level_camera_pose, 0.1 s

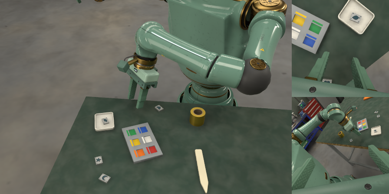R -191 309 1000, 59 40 -71, -81 36 -47, 110. L -40 554 689, -23 96 -14, -52 0 85, 45. Camera 1457, -1 62 79, 100 1 0
R452577500559540429419536453110 L490639422477596486448500585045

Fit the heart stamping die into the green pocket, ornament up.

L501639426479597485444500583045
